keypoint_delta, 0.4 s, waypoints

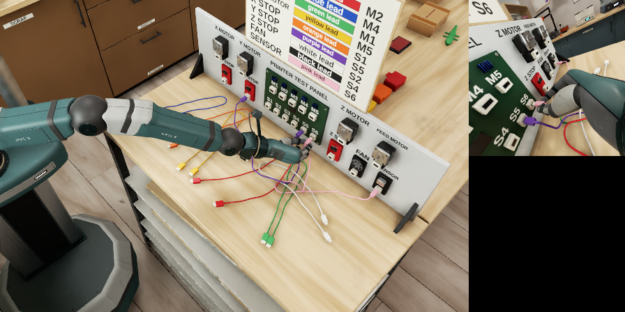R 198 934 780, 66 39 64, 68 6 -73, 0, tips 15 36 125, 16 58 127, 6 44 67. Base. Camera 1009, -1 78 62, 100 1 0

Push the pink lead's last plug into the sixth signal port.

R500500501504500497498499503t502512496i502489496m500501499 B500500501
